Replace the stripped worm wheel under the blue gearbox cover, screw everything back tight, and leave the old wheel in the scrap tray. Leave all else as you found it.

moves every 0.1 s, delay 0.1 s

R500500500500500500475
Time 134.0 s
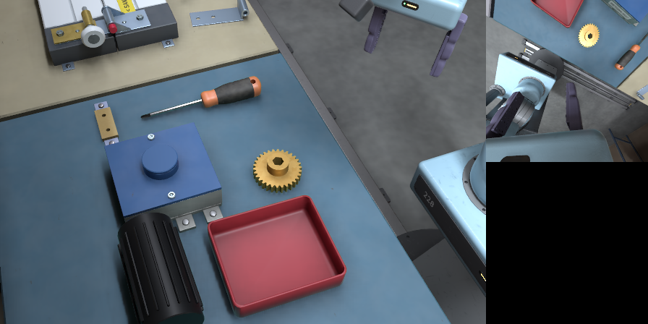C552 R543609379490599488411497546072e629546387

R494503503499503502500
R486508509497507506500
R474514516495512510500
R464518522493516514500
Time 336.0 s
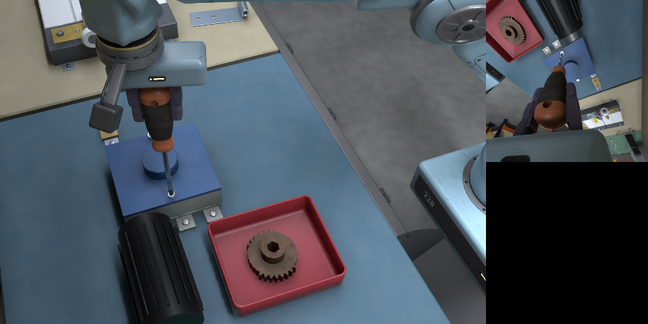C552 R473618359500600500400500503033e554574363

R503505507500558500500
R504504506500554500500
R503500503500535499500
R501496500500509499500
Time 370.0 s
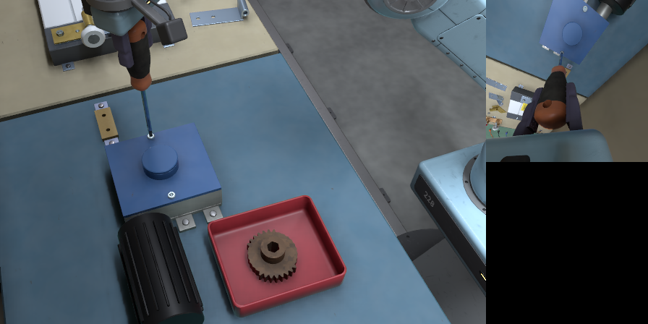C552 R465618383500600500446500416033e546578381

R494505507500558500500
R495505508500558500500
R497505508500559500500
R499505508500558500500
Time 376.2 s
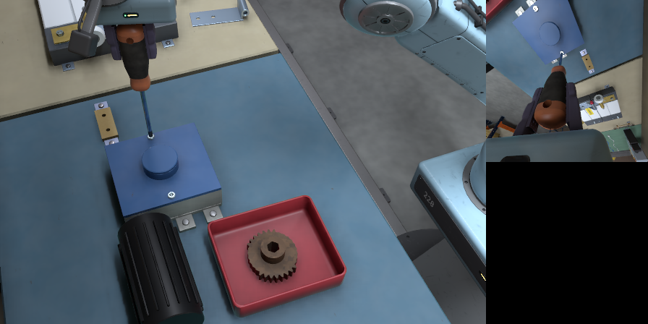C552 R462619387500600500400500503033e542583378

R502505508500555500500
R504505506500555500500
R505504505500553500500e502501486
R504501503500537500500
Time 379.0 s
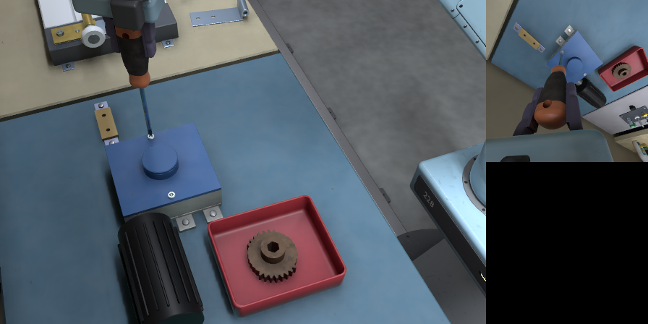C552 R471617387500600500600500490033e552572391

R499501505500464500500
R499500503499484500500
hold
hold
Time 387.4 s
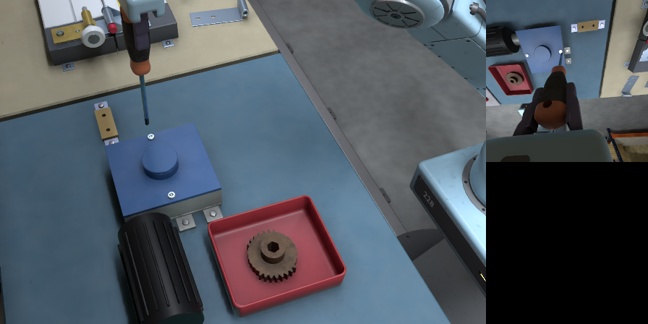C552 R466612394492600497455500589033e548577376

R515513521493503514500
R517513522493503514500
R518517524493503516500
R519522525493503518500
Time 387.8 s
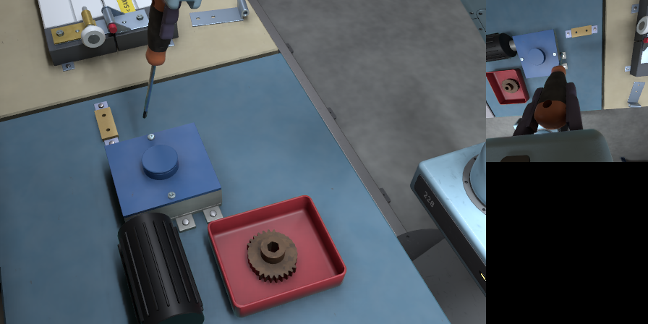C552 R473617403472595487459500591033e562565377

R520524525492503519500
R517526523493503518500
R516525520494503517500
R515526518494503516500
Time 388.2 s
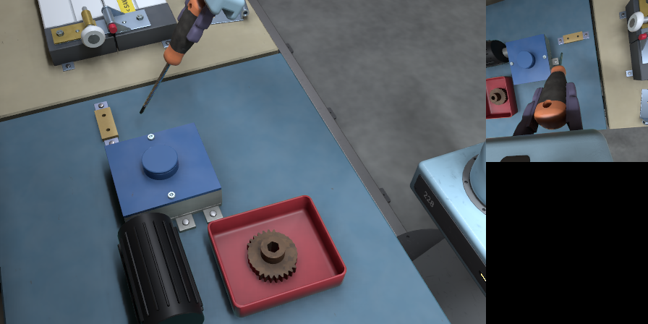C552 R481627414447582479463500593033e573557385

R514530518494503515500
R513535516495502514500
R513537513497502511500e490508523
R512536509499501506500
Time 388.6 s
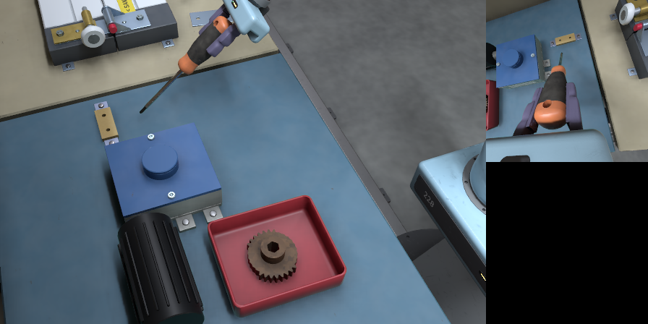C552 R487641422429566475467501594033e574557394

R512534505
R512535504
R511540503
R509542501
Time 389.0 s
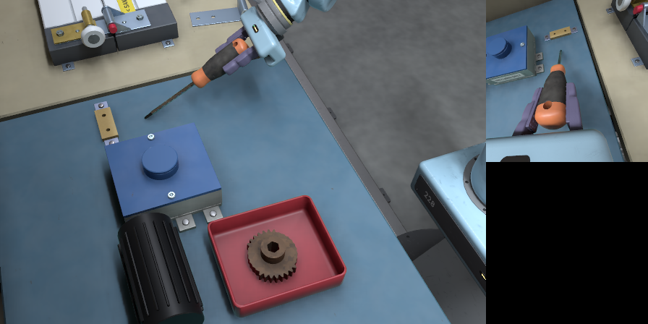C552 R493653426421555474469500595034e568561402

R507533500
R505527501
R503521500
R501514499
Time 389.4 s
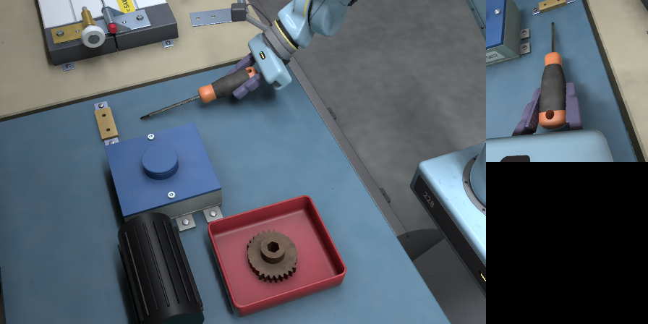C552 R496668427424560475469500595034e560567405

R500509499
R500505500
hold
hold
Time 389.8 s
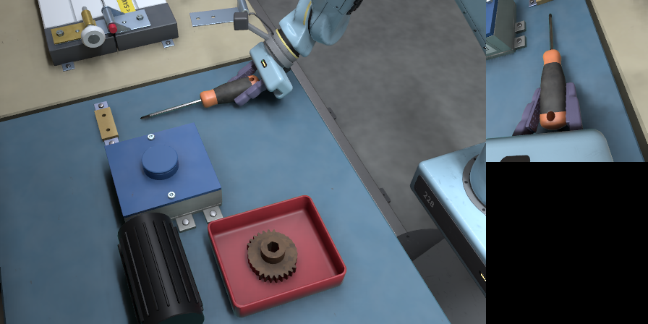C552 R497671427424559475469500595034e558569406

R500502499501500497500
hold
hold
R500500500500500500500
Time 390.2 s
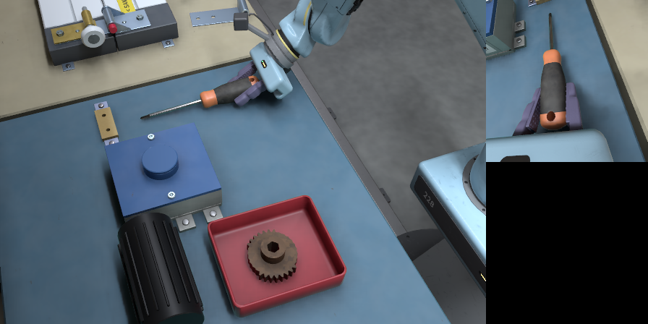C552 R497671426424560475469500595033e558569406

hold
hold
hold
R500500500500500500500
hold
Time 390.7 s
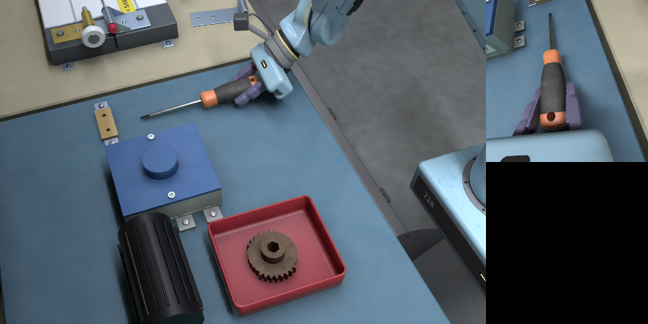C552 R497671426423559475469500595033e558569406

hold
hold
R500500500500500500513
hold
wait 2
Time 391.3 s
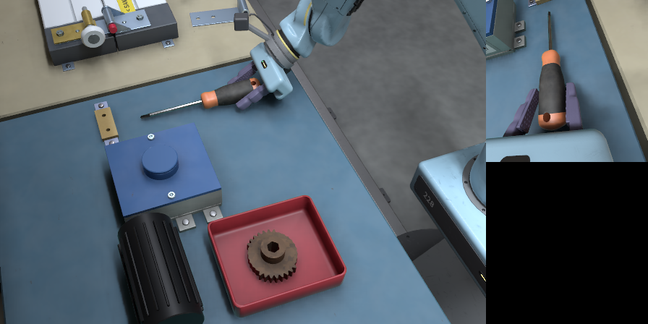C552 R497671426423559475469500595047e558569406

hold
R499500501500500498500
R499498502501499497500
R499490501
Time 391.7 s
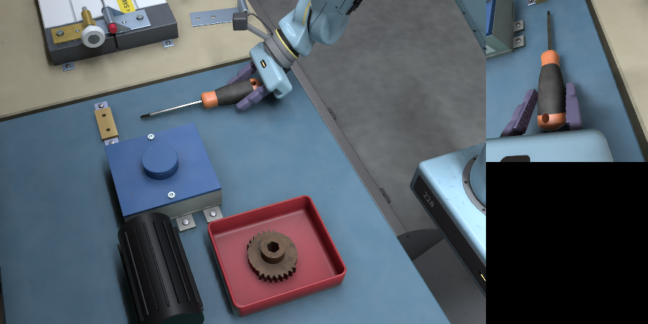C552 R497671427425561475469500595047e558569406

R501479500
R504464500501500498500
R507453502501500496513
R510447503501500495500
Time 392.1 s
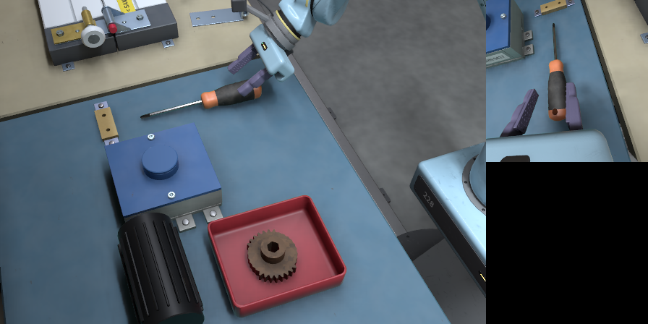C552 R498659427426563476468500595047e565563403

R510451504502500494500
R508464503502500495500
R505477502501501497500
R502489501
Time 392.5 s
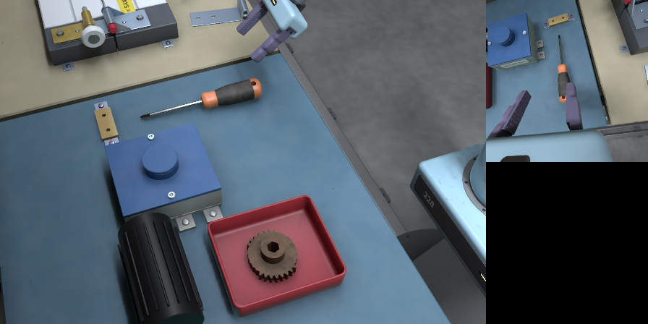C552 R501641429431569477468500595060e582554398

hold
hold
hold
hold
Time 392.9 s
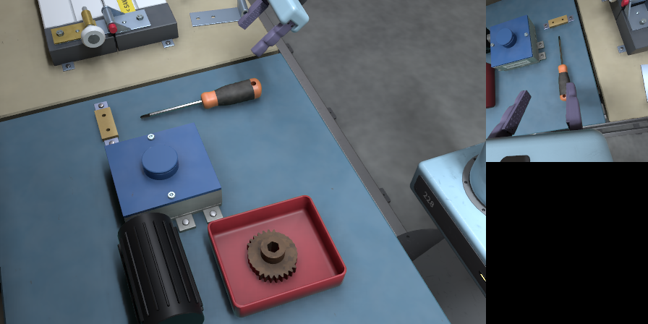C552 R502639429431569478469500595060e584553397

hold
hold
hold
hold
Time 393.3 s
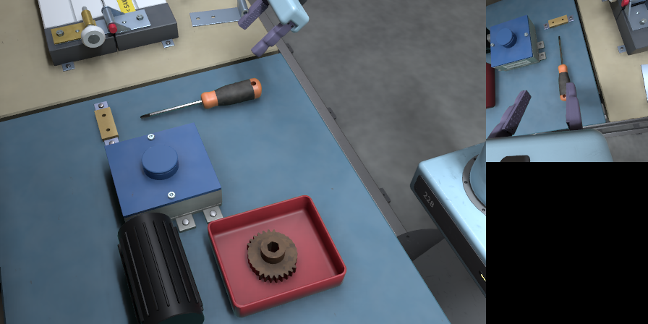C552 R502639429431569478469500595060e584553397

hold
hold
hold
hold
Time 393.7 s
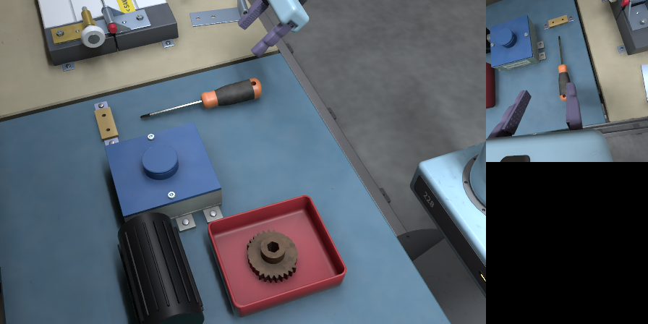C552 R502639429431569478469500595060e584553397

done
